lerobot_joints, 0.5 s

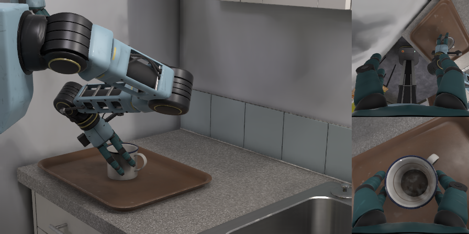R joints 52 47 -82 113 -154 101 44, 460 -264 58, 35 -49 -80, -90 -40 -15, 97, tips 19 -57 131, 19 56 131, -19 56 131, -19 -56 131. L joints 138 -4 -128 68 150 -82 140, 474 -31 367, 0 0 -100, 0 -100 0, 112, tips 19 66 131, 19 -66 131, -19 -66 131, -19 66 131. Torso joints 839. Camera -991 -522 568, 96 7 -26, 8 -100 1
{"right_j1.pos": 51.9, "right_j2.pos": 47.3, "right_j3.pos": -81.6, "right_j4.pos": 113.0, "right_j5.pos": -153.7, "right_j6.pos": 100.8, "right_j7.pos": 44.1, "right_grip.pos": 87, "right_thumb_x.pos": 18.6, "right_thumb_y.pos": -57.1, "right_thumb_z.pos": 131.1, "right_index_x.pos": 18.6, "right_index_y.pos": 55.9, "right_index_z.pos": 131.2, "right_middle_x.pos": -18.6, "right_middle_y.pos": 55.7, "right_middle_z.pos": 131.4, "right_ring_x.pos": -18.6, "right_ring_y.pos": -55.6, "right_ring_z.pos": 131.3, "left_j1.pos": 138.3, "left_j2.pos": -4.1, "left_j3.pos": -128.1, "left_j4.pos": 68.3, "left_j5.pos": 150.2, "left_j6.pos": -81.7, "left_j7.pos": 139.9, "left_grip.pos": 100, "left_thumb_x.pos": 18.6, "left_thumb_y.pos": 66.1, "left_thumb_z.pos": 131.0, "left_index_x.pos": 18.6, "left_index_y.pos": -66.2, "left_index_z.pos": 131.0, "left_middle_x.pos": -18.6, "left_middle_y.pos": -66.2, "left_middle_z.pos": 131.0, "left_ring_x.pos": -18.6, "left_ring_y.pos": 66.2, "left_ring_z.pos": 131.0, "t1.pos": 838.9}

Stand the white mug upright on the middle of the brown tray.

{"right_j1.pos": 68.7, "right_j2.pos": 51.5, "right_j3.pos": -86.4, "right_j4.pos": 123.0, "right_j5.pos": -139.4, "right_j6.pos": 107.5, "right_j7.pos": 46.6, "right_grip.pos": 100, "right_thumb_x.pos": 18.6, "right_thumb_y.pos": -66.2, "right_thumb_z.pos": 131.1, "right_index_x.pos": 18.6, "right_index_y.pos": 65.7, "right_index_z.pos": 131.2, "right_middle_x.pos": -18.6, "right_middle_y.pos": 65.8, "right_middle_z.pos": 131.4, "right_ring_x.pos": -18.6, "right_ring_y.pos": -66.1, "right_ring_z.pos": 131.2, "left_j1.pos": 138.4, "left_j2.pos": -4.1, "left_j3.pos": -128.0, "left_j4.pos": 68.3, "left_j5.pos": 150.2, "left_j6.pos": -81.6, "left_j7.pos": 139.9, "left_grip.pos": 100, "left_thumb_x.pos": 18.6, "left_thumb_y.pos": 66.1, "left_thumb_z.pos": 131.0, "left_index_x.pos": 18.6, "left_index_y.pos": -66.2, "left_index_z.pos": 131.0, "left_middle_x.pos": -18.6, "left_middle_y.pos": -66.2, "left_middle_z.pos": 131.0, "left_ring_x.pos": -18.6, "left_ring_y.pos": 66.2, "left_ring_z.pos": 131.0, "t1.pos": 838.9}
